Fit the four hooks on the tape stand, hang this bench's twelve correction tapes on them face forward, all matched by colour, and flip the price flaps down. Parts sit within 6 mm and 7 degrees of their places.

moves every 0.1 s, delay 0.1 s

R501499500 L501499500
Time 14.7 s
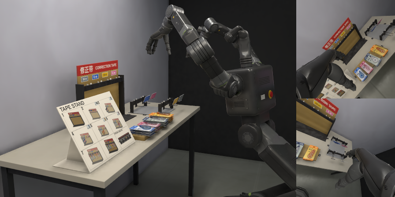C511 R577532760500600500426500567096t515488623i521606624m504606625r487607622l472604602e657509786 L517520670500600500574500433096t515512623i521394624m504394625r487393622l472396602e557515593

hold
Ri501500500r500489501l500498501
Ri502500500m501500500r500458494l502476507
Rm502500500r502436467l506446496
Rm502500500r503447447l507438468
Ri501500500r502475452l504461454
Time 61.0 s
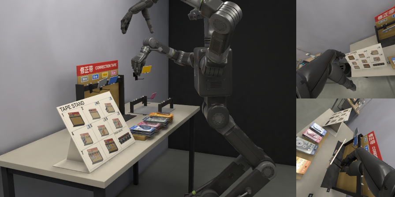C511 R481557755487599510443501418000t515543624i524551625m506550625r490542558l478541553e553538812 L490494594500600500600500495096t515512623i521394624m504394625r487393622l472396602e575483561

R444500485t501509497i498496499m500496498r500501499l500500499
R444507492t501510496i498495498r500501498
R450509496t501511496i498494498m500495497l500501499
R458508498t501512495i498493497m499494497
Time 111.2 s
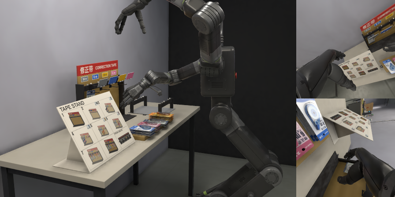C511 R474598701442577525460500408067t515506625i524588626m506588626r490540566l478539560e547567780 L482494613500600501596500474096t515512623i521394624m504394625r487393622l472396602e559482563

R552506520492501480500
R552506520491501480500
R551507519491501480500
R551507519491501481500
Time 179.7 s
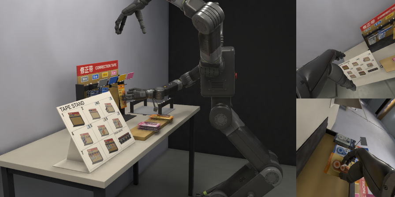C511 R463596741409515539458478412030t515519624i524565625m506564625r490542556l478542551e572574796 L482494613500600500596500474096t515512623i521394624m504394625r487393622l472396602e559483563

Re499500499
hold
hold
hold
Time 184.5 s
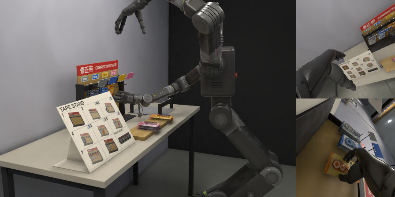C511 R443598749409498541461478411049t515515624i524578626m507578625r490540564l478539556e564580787 L482494613500600500596500474096t515512623i521394624m504394625r487393622l472396602e559483563

R516491494501499487500r500500502e506482518
R519489492501498485500l500500502e501468523
R521486491501498483500
R522484491501498481500
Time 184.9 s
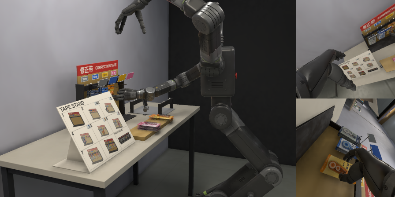C511 R451594746409515539459488410049t515515624i524579626m507579625r490540566l478539558e565569795 L482494613500600500596500474096t515512623i521394624m504394625r487393622l472396602e559483563

R524484492500498480500l501500501
R526487494498499479500l501500501
R530491496497499479500
R533495498495499479500
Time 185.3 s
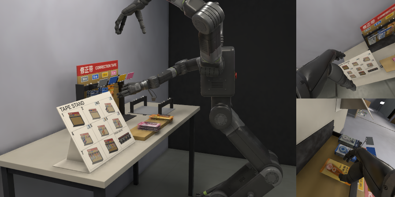C511 R461590743416540537459498409049t515515624i524579626m507579625r490540566l479539559e563547802 L482494613500600500596500474096t515512623i521394624m504394625r487393622l472396602e559483563

R536501500494500480500
R538505502492500481500e513469509
R540508503491500481500e516472509
R540507504491501481500e517474508
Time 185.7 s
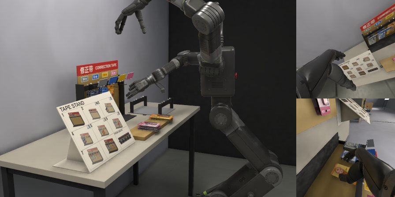C511 R477592743430564531460500408049t515515624i524579626m507579625r490540566l479539559e569534806 L482494613500600500596500474096t515512623i521394624m504394625r487393622l472396602e559482563

R539508503492501481500e516476507
R538508504492500481500e516475506
R539510504491500481500e515476504 Le500500501
R539509504491501481500e517483504 Le501500500
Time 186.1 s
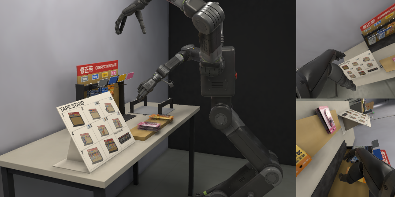C511 R494597744449583523460500409049t515515624i524579626m507579625r490540566l479539559e576525808 L482494613500600500596500474096t515512623i521394624m504394625r487393622l472396602e559482563

R539509504492501481500e519494505
R538510504492500481500e520505507
R537510503491501481500e521512508
R536510502491502482500e520514506
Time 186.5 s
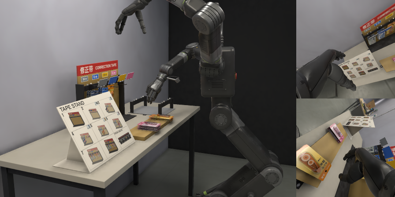C511 R511601745472595513459500409049t515515624i524579626m507579625r490540566l479539559e584525811 L482493613500600500596500474096t515512623i521394624m504394625r487393622l472396602e559482563

R533514500491505482500
R528515498492508484500
R520514497494509487500
R513511497495508490500
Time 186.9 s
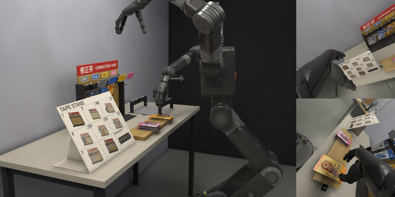C511 R523607744494600503451500413049t515515624i524579626m507579625r490540566l479539559e589530812 L482494613500600500596500474096t515512623i521394624m504394625r487393622l472396602e559482563

R507507498497506494500e503508501
R503504499498504497500e503508501
R501502500e503506501
Re500501500
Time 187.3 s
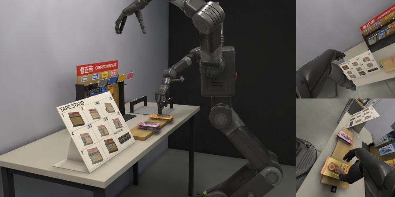C511 R526609743500600500445500416049t515515624i524579626m507579625r490540566l479539559e590532813 L482494613500600500596500474096t515512623i521394624m504394625r487393622l472396602e559483563

hold
R500499500
hold
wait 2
R500507501
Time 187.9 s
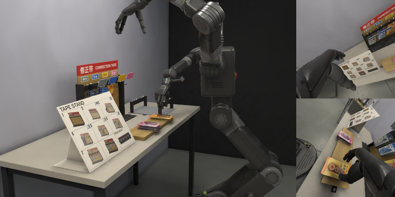C511 R526609743500600500446500416049t515515624i524579626m507579625r490540566l479539559e590532813 L482494613500600500596500474096t515512623i521394624m504394625r487393622l472396602e559482563

R500516501
R500525501
R500528501
R500525501
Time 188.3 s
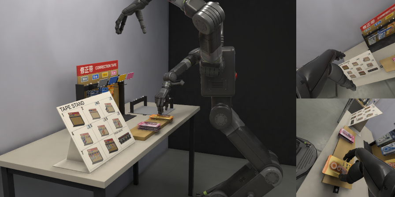C511 R526618743500600500446500416049t515515624i524579626m507579625r490540566l479539559e587535812 L482494613500600500596500474096t515512623i521394624m504394625r487393622l472396602e559482563

R500518501
R500509500500500500500
R500503500
hold
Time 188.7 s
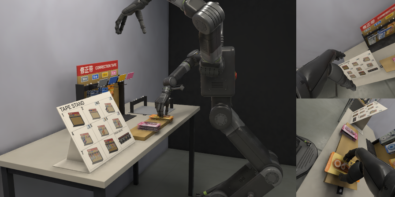C511 R526623743500600500446500416049t515515624i524579626m507579625r490540566l479539559e586537812 L482494613500600500596500474096t515512623i521394624m504394625r487393622l472396602e559482563

Rt500503500i500497500m500497500
Rt500505500i500495500m500495500
Rt500505500i500495500
Rt500505500i500494500m500495500
Rt500504500i500494500m500495500
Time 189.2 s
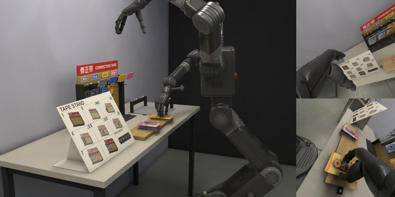C511 R526623743500600500446500416039t515520624i524573626m506574625r490540566l479539559e586537812 L482494613500600500596500474096t515512623i521394624m504394625r487393622l472396602e559482563

Rt500504500i500494500m500495500
Rt500501500i500497500m500495500
Rt500499500i500500499m500495500
Rt500502500i500497500m499500500
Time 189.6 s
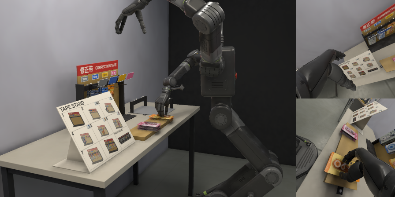C511 R526623743500600500446500416034t515520625i524570625m507568626r490540566l479539559e586537812 L482494613500600500596500474096t515512623i521394624m504394625r487393622l472396602e559482563

Rt501512498i499494499m500497499r500500499l500500499
Rt502522495i499489498m500494497r500500497l500500497
Rt503527492i498487496m500489496
R500498500i498486496r500500497
R500487500i498485496m499488496r500500497l501501498
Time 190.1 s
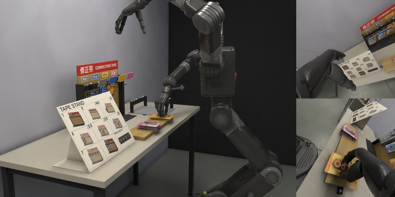C511 R526623743500600500446500416030t515523624i524569626m507568625r490540563l479539557e586537812 L482494613500600500596500474096t515512623i521394624m504394625r487393622l472396602e559483563

R499473500l501501498
R495463499501500503500r500500497l501501498
R491460498503500507500r500500497l500500498e509485502
R483468497505500512500
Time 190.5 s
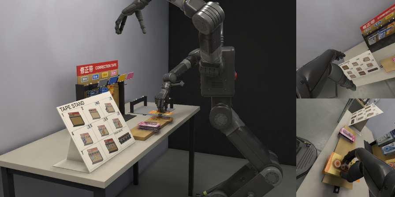C511 R524612743497600501445499416030t515523624i524569626m506568625r490540560l479540554e590533813 L482494613500600500596500474096t515512623i521394624m504394625r487393622l472396602e559482563

R477479496507501516500t502525493r500501497l500500498
R474488496507501518500
R473491495507500519500
R473492495507500519500m500489496r500501499l500501499
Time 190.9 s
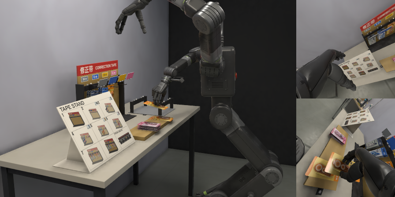C511 R515604742475596510445495416030t514523624i524568626m506568625r490541557l479540552e587533812 L482494613500600500596500474096t515512623i521394624m504394625r487393622l472396602e559482563

R473492495507501519500
R473491495507501520500
R473492496507501520500r499501499l500501499
R473492496508500520500
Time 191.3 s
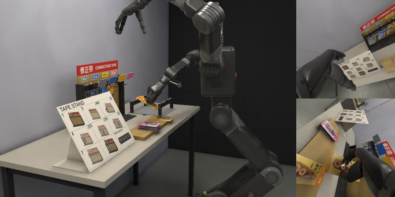C511 R503600740451585520447489416030t514523624i524568626m507568625r490542557l478541551e583540811 L482494613500600500596500474096t515512623i521394624m504394625r487393622l472396602e559482563

R473493496508500520500
R473493496508501520500
R472494496507501520500
R472493496507501520500
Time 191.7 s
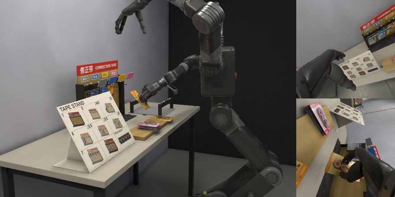C511 R491597739431566529450484415030t514523624i524568626m507568625r490542556l478542551e578549808 L482494613500600500596500474096t515512623i521394624m504394625r487393622l472396602e559482563

R472494496508500519500e486521490
R472495498508501519500e487520489
R470496500508501519500e488523488
R467500504507501520500e490526486
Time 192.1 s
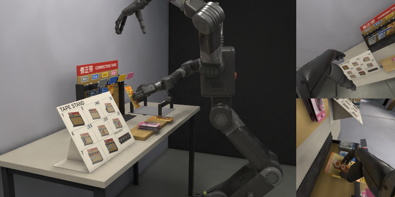C511 R478594738417542535453480414030t514523624i524568626m507568625r490542556l478542551e572558804 L482493613500600500596500474096t515512623i521394624m504394625r487393622l472396602e559482563

R466504507507500519500
R471506508506500515500
R478507508505500510500
R486504506503500506500
